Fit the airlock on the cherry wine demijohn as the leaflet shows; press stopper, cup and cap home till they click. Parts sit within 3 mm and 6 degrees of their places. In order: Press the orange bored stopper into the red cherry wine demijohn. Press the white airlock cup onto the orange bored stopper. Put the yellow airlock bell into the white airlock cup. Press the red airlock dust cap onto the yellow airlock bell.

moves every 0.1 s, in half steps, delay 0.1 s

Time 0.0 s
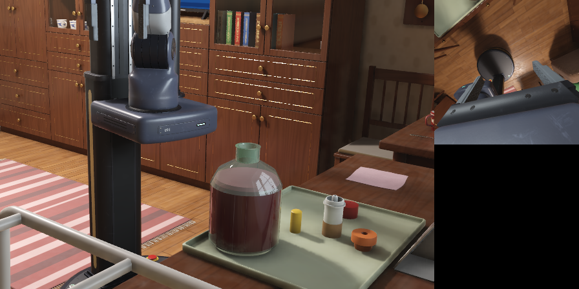C516 R448529551499600500425500434110e455454633

hold
B505499500
B516495500
B531490500
B543487500
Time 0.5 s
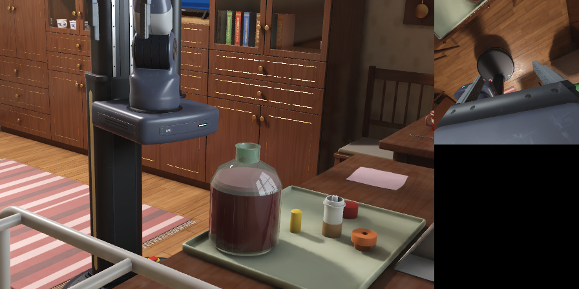C516 R450529545499600500425500434110e458454627

B550485500
B550485500
B543487500
B533490500
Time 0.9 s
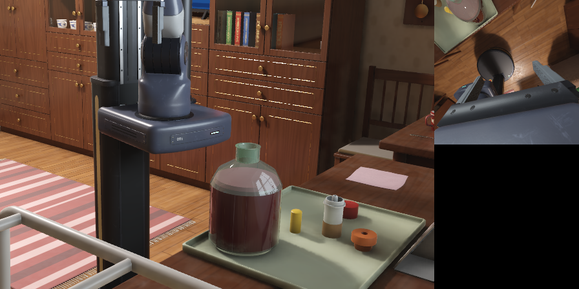C516 R460529524499600501425500434110e467454607

B518494500
hold
hold
hold
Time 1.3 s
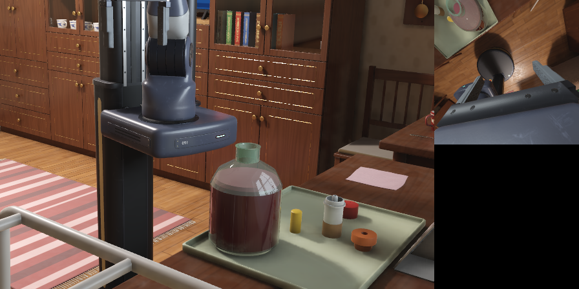C516 R461529520499600501425500434110e469454602

hold
hold
hold
hold
R522512496500500500460
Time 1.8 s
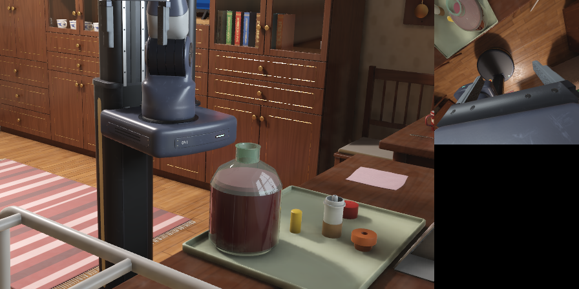C516 R461529520499600500425500434110e469454602

R548524493500498500460
R568534488500498500460
R579540487500498500500
R587544486
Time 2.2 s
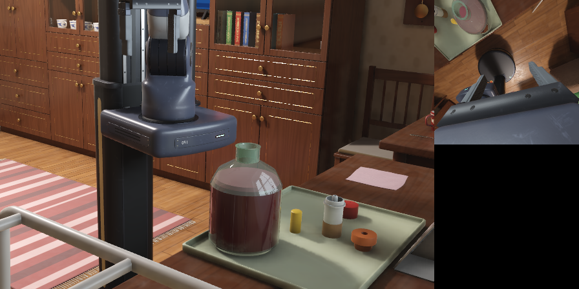C516 R473535518499600500425500434086e471455598

R590546484501498498500
R588544484
R590544484499498498500
R589542486498496499500
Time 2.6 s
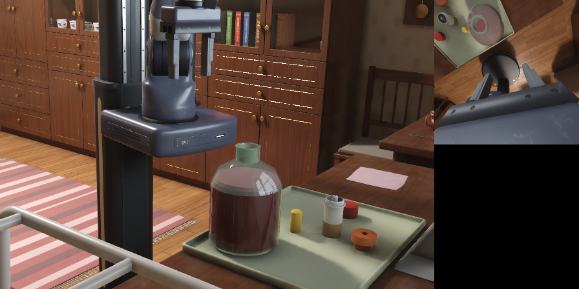C516 R490544515499600501426500433068e475457592

R592544485
R590546484501498498500
R588546484501498498500
R590546484499496498500
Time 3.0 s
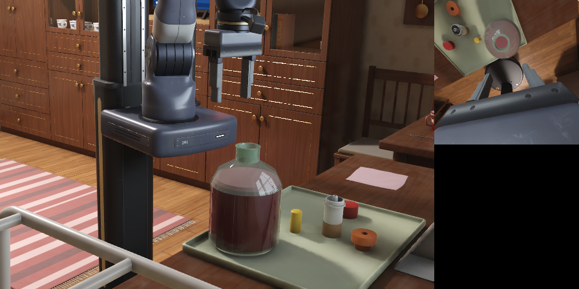C516 R512555511499600501428500431068e486462581

R588544484
R587546486
R587548486500498500500
R587548486500496500500
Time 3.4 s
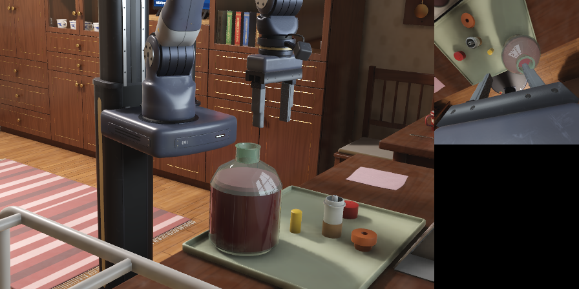C516 R532566507499600500429500430068e497470572

R585548485
R583550486499498498500
R581554486499498498500
R581558486501496498500
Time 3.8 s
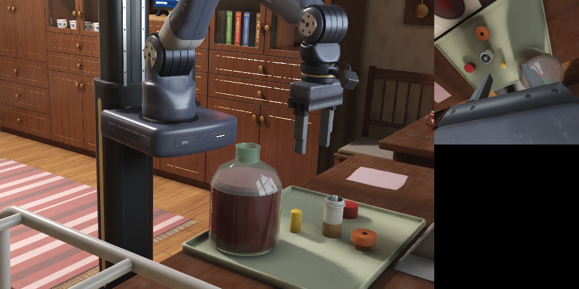C516 R552577504499600500431500428068e510482564

R577558487
R572564488
R566572488
R551576490
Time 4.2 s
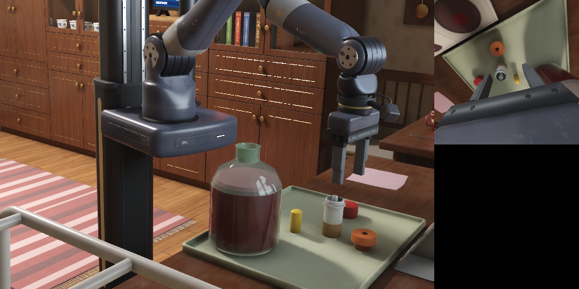C516 R567589501499600501432500427068e519494559

R533576495
R513564498
R502548501
R498524499
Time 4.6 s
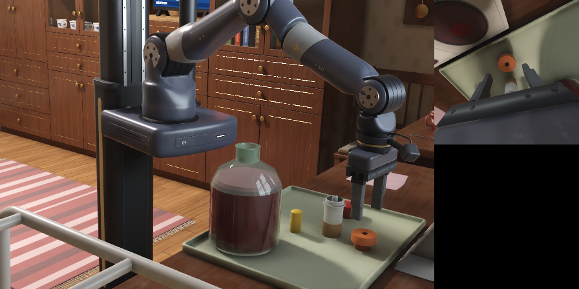C516 R575607499499600501432500427068e526509555

R498506499498498499500
hold
hold
hold
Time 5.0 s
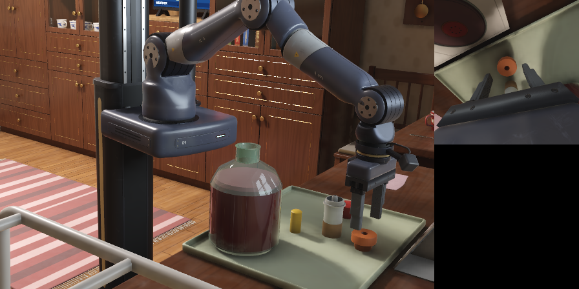C516 R575609499500600500432500426068e526510555

R498498501
R498508501
R498530499
R499540498
R499534498
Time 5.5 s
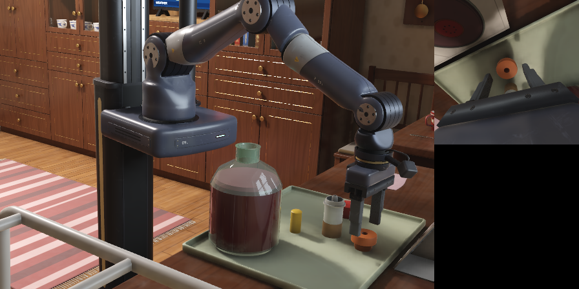C516 R575615499499600500432500426068e527513554

R498522501
R498510501
hold
hold
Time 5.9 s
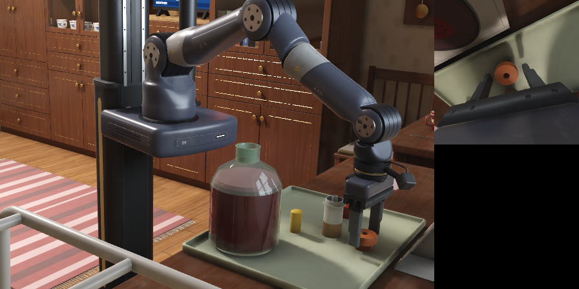C516 R575618499500600500432500426068e528515553

R499498502501500498460
R499498502501500498460
R498498499500500500460
R498498499500500500460
R498498501500500500460
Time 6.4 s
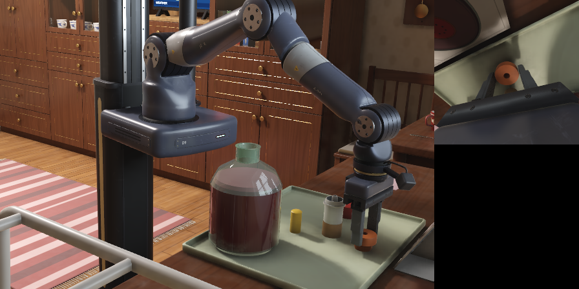C516 R575618499500600500432500426047e528515553

R498498501500500500490
R498498499500500500490
R498498499500500500490
hold
R499498502
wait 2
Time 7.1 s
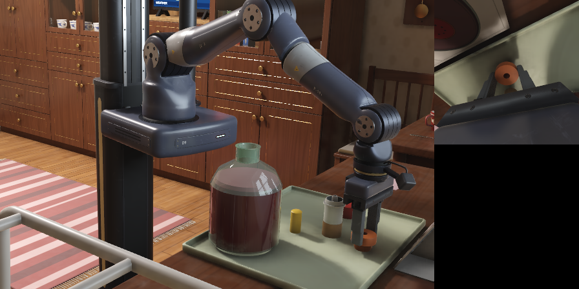C516 R575618499500600500432500426046e528515553

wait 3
R496498501
R496496501
hold
hold
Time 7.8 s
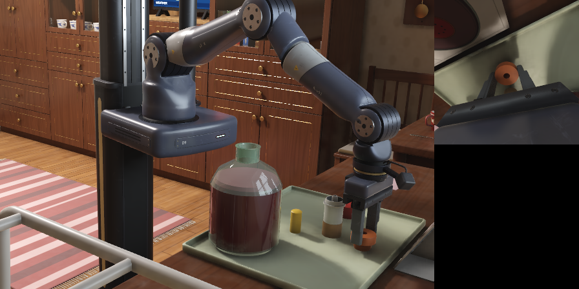C516 R575618499500600500432500426046e527515553

hold
R502478501
R502454501
R502426501
R498408501
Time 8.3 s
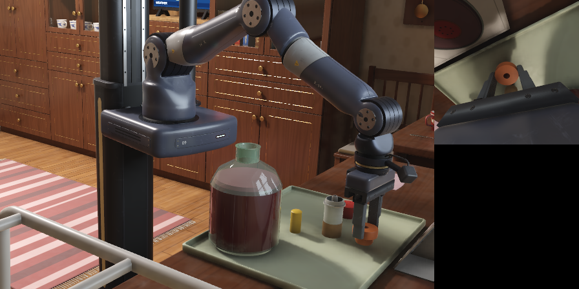C516 R575611499500600500432500426046e526510555

R482400503
R463400504
R447404503
R437412503
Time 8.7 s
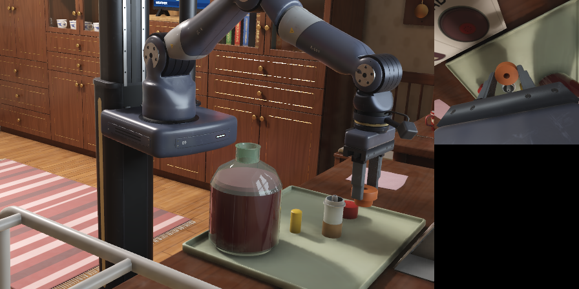C516 R572592499500600500432500426046e522498558

R428418504
R419426506
R413432506
R409440505
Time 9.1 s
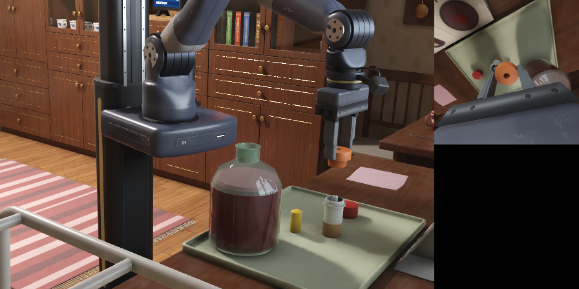C516 R556574500500600500432500427046e510483564

R403450505
R398458506
R398468506
R403476505
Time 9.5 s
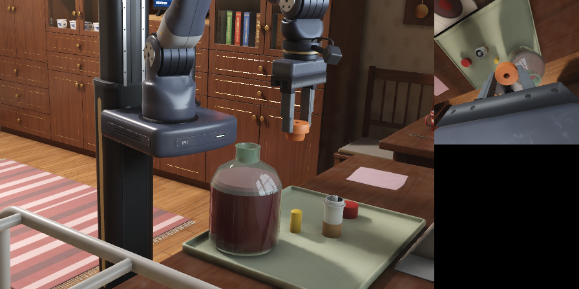C516 R533562502501600500432501426046e494470571

R417486505
R439492503
R466496503
hold
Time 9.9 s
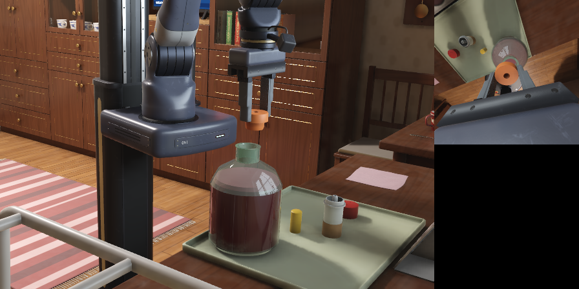C516 R516559502500600501432501427046e488466574

hold
R500500500498500499500
hold
hold
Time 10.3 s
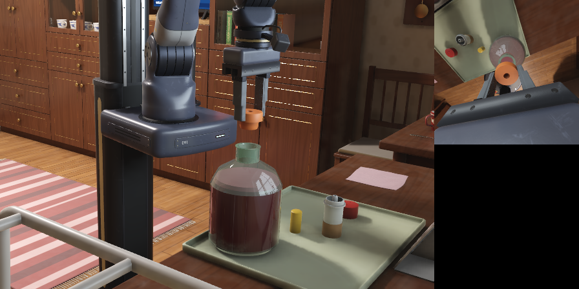C516 R516559502500600500432500426046e488466574

R498516499
R498534501
R498538501
R498530501
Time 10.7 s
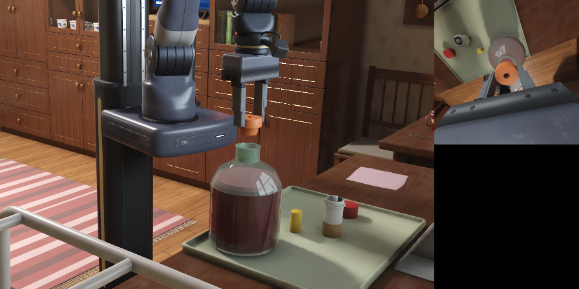C516 R516564502500600500432500426046e488467572

R498524499
R499520502
R499516502
R499514502
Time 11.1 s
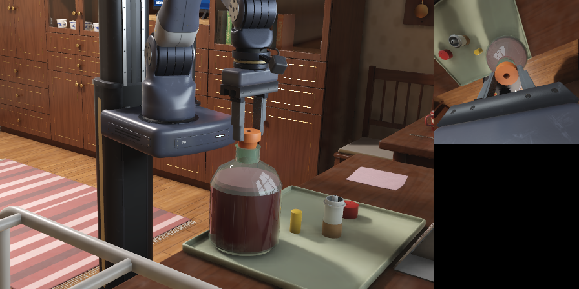C516 R516569502500600500432500426046e489468571

R498512501
R498508501
R498508501
R498512501
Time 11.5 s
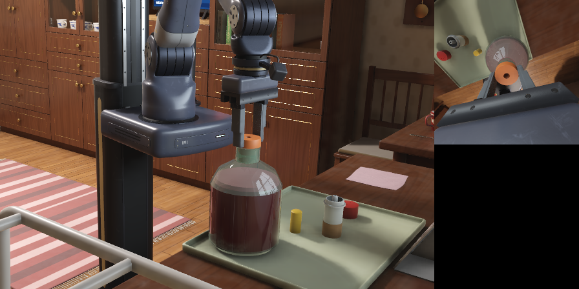C516 R516572502501600500432500426046e489469570

R498516501
R498520501
R498524501
R497526503
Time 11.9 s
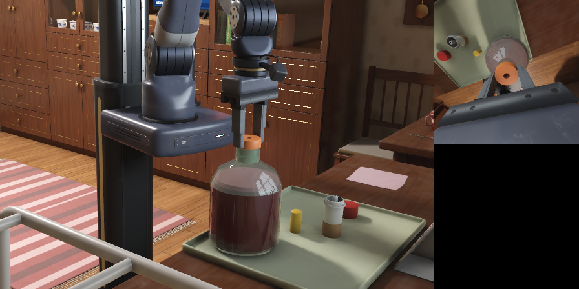C516 R516572502501600500432500426046e490469569

hold
hold
R497510503
R497498503
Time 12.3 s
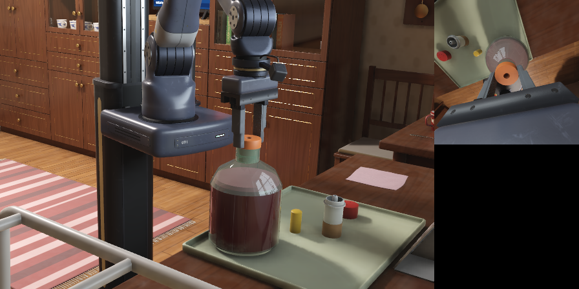C516 R516572502501600499432500426046e490469569

R497494503
hold
hold
R498498501500500500500
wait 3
R499498502500500500511
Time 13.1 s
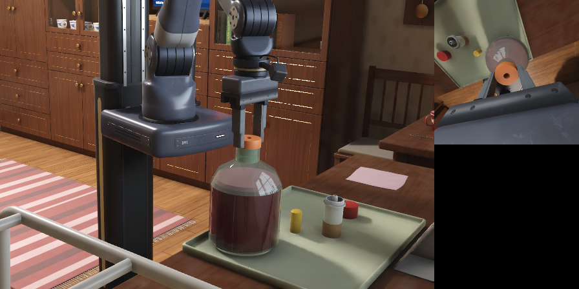C516 R516572502501600500432500426046e489469570

hold
hold
hold
R498490501
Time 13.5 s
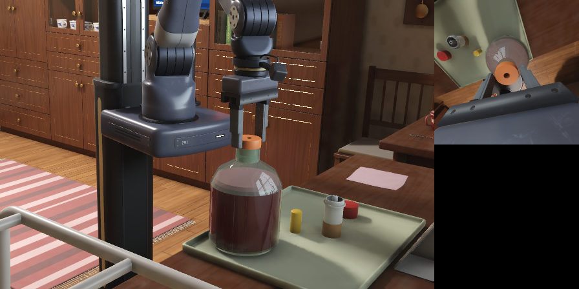C516 R516572502501600500432500426057e489469570

R498470501
R507456504
R530460511502496501500
R554476516502492501500
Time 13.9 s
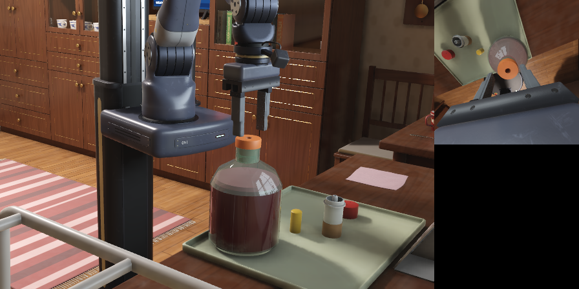C516 R519564503501600500433500426057e490467573

R577494522500490500500
R588508527500490500500
R594518527500490500500
R588528526500490500500
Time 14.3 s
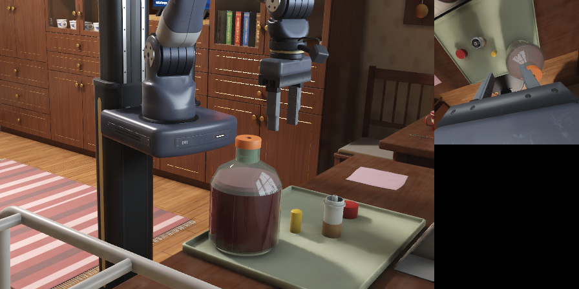C516 R538565508500600500439500421057e498470573

R584538526500490500500
R580548525500488500500
R572560523501488498500
R558568517499490498500
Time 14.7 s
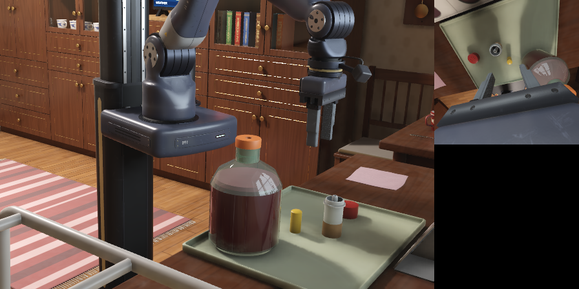C516 R555576513499600500446500416057e509476571

R540578512
R523572507500496500500
R507560504
R499538502
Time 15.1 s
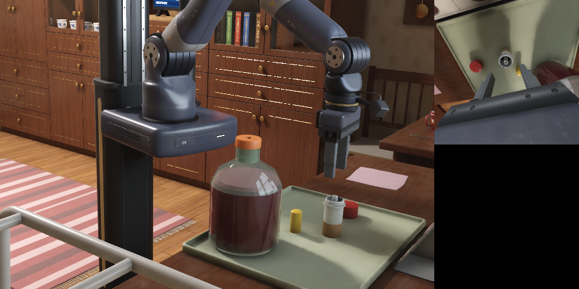C516 R562592515499600500449500414057e516485567

R498516501
hold
hold
R501524498
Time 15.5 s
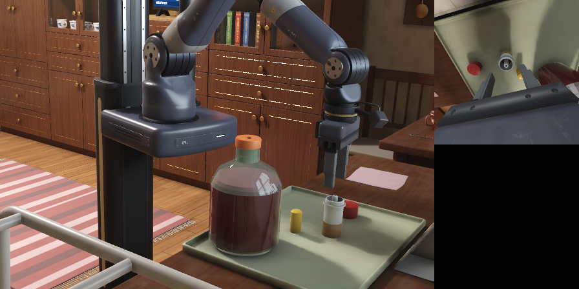C516 R562594515499600500449500414057e517485566

R505548497
R504548499
R499536502
R498518501
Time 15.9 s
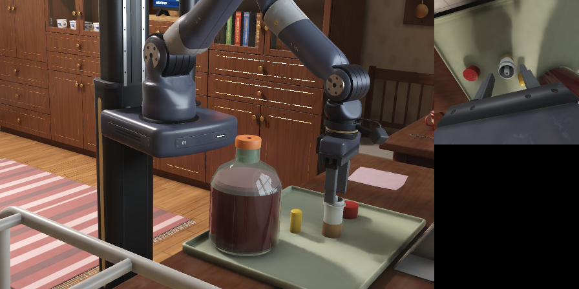C516 R563604514499600500449500414057e520491563

R498506501
hold
R498498499501500498460
R498498499499500498460
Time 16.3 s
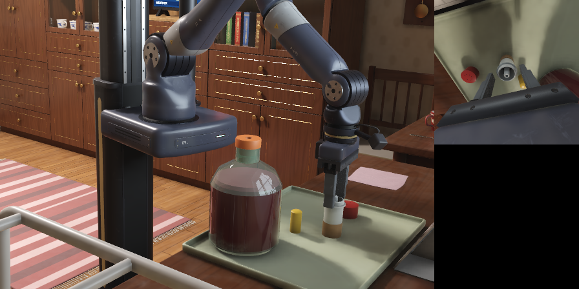C516 R563605514500600500449500414055e520491563

R498498501498500499460
R498498501500500500460
R500498500500500500462
hold
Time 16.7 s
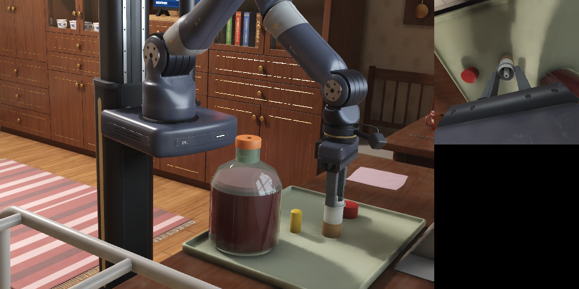C516 R563605514500600500449500414035e520491563

R498498501
hold
hold
hold
R499480502
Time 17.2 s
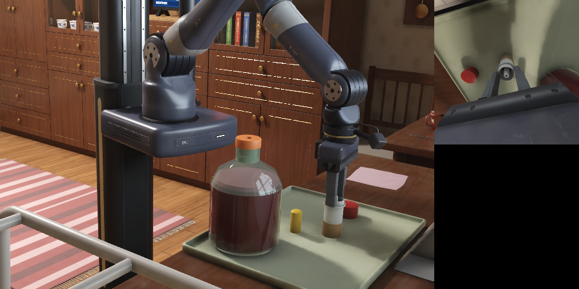C516 R563605514500600500449500414034e520491563

R498460501
R498440501
R494426500
R487410496
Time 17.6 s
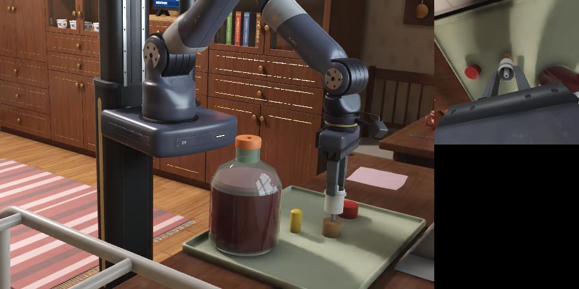C516 R563595514500600499449500414034e516485567

R475406493
R461406491
R451410488
R444418486
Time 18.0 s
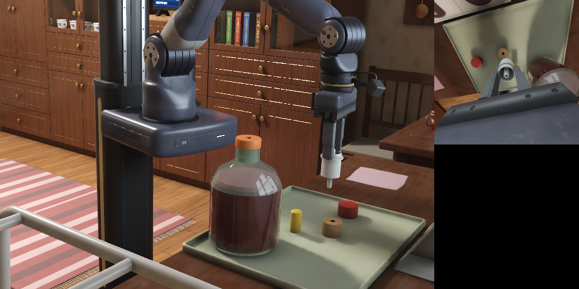C516 R557577513500600499449500414034e510477570

R436422484
R430426484
R426432483
R420438481
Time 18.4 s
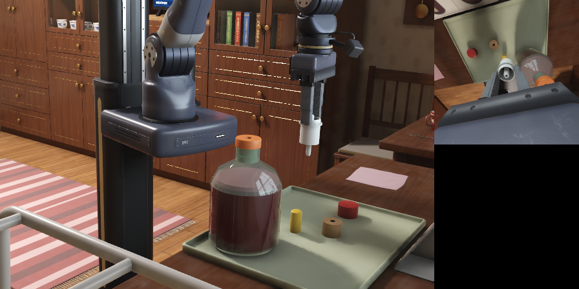C516 R542558509501600500449500414034e497468576

R416444480
R419454479
R425464480
R436478484
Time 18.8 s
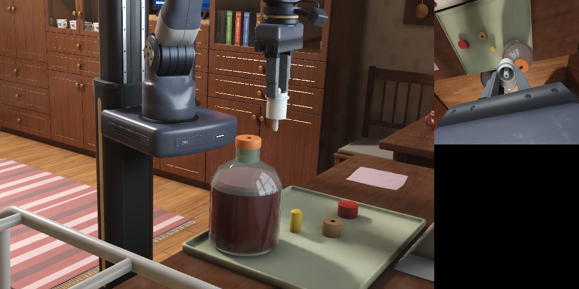C516 R525547505500600500449500414034e489464578

R451488488
R473496494
hold
hold
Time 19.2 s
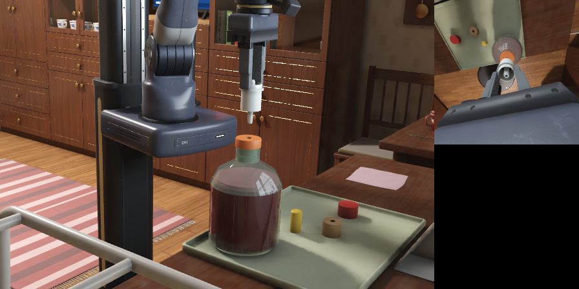C516 R516545502500600500449500414035e486463578

hold
hold
R498518501
R498536501
R500536500
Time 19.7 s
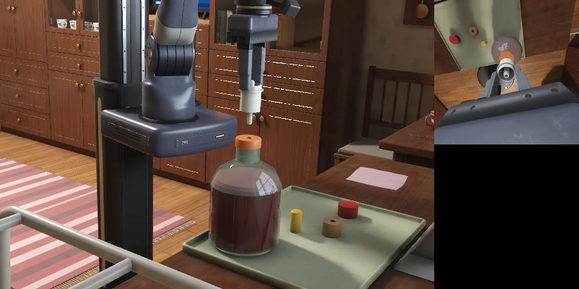C516 R516547502500600500449500414036e486464577

R499528502
R499524502
R498524501
R498522501
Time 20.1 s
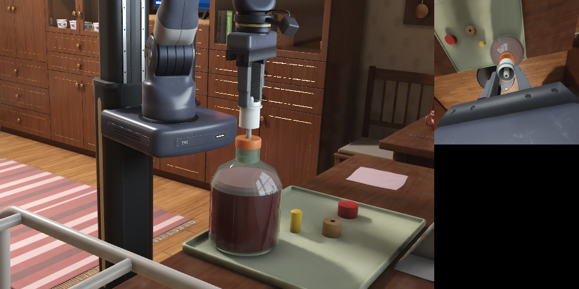C516 R516554502500600500449500414037e487465576

R498518501
R500514500
R500512500
R499510502
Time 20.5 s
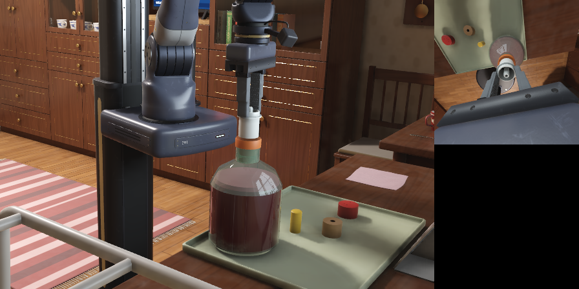C516 R516558502500600500449500414037e488466575

R498514501
R498518501
R499522502
hold
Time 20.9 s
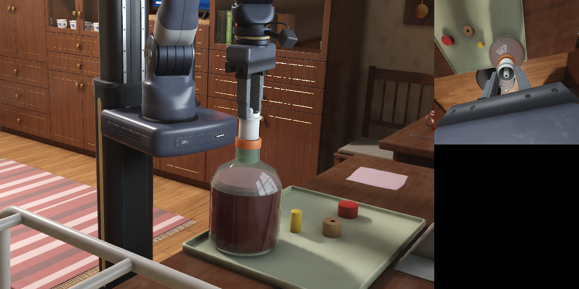C516 R516558502501600499449500414037e488466574

hold
R498508501
R498498501
R499496502
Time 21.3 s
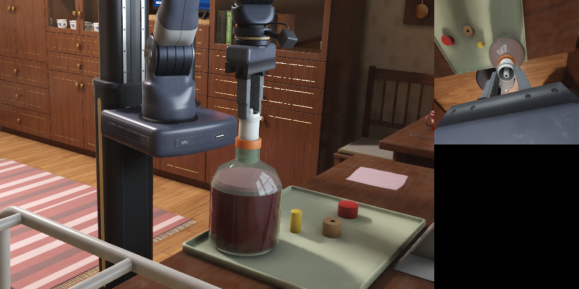C516 R516558502500600500449500414037e487466575

hold
hold
R499496502500500500510
R498496501500500500509
R498496501
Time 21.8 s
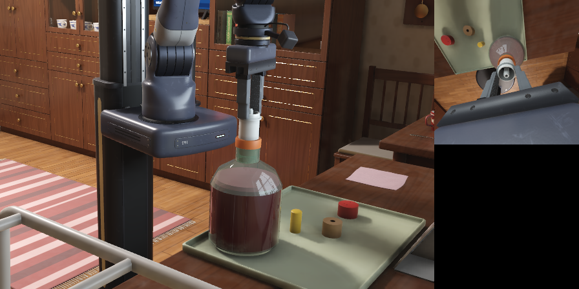C516 R516558502500600500449500414046e487466575

hold
R499486502
R501464502
R512456508501498502500
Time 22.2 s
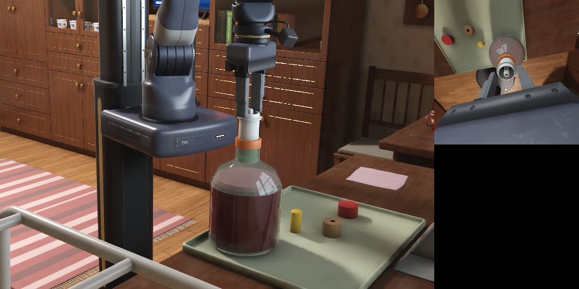C516 R516557502500600500449500414046e487465575

R532466520503494505500
R555488533506490508500
R573518542507486510500
R577548543507484512500
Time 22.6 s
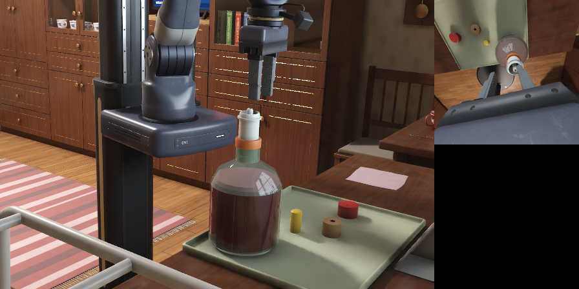C516 R523550506497600502452500412046e490465577

R566568538505482512500
R553584532504482514500
R541592524504484514500
R530602519504484514500
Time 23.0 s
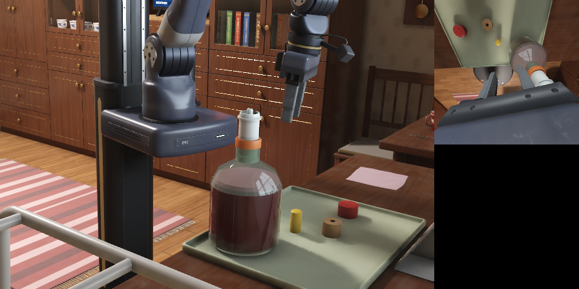C516 R538564514486599505464500407046e502471574

R519602514505484512500
R510606509505486512500
R505602506502490507500
R501590502501494504500
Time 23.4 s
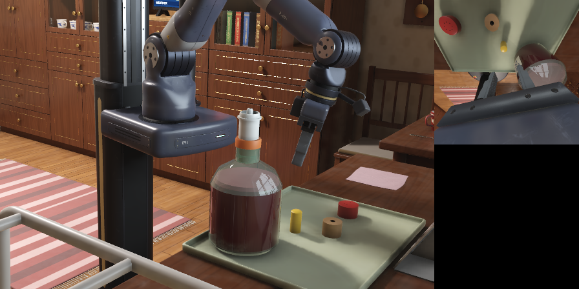C516 R543590517474596507476500403046e515485565

R499566502
R498540501
R496516501
hold
